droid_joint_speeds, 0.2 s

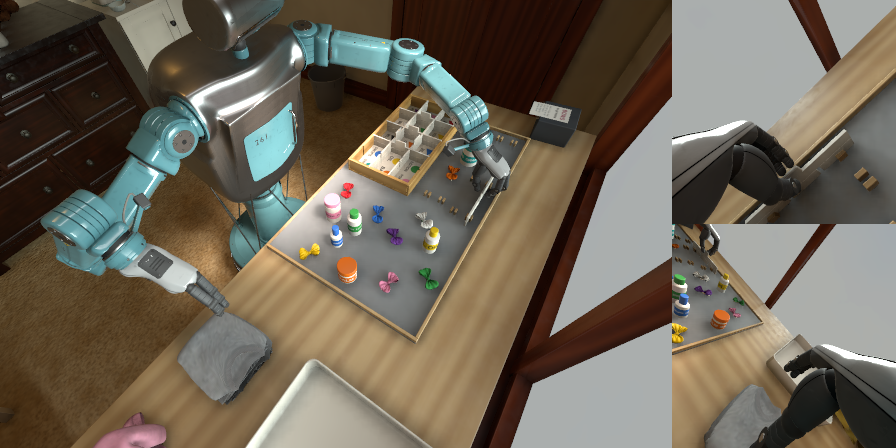R joints 12 64 47 122 81 -102 6, 417 -458 212, 0 0 -100, 99 17 0, 96, tips 15 -12 123, 21 106 124, 4 106 125. L joints 98 29 -84 63 60 -59 40, 745 216 65, -1 0 -100, -100 0 1, 16, tips 15 -31 125, 21 -62 125, 4 -62 125. Torso joints 155. Base. Camera 807 -487 763, -39 44 -81, 81 59 -7

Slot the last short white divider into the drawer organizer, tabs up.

[0.00, 0.00, 0.00, 0.00, 0.00, 0.00, 0.00, 0.00, 0.000, 0.000, 0.000, 0.000, 0.000, 0.000, 0.000, 0.000, 0.000, -0.01, -0.01, 0.00, -0.01, 0.00, 0.01, 0.00, 0.83, 0.000, 0.000, 0.000, 0.000, 0.000, 0.000, 0.000, 0.000, 0.000, 0.000, 0.000, 0.000, 0.00]
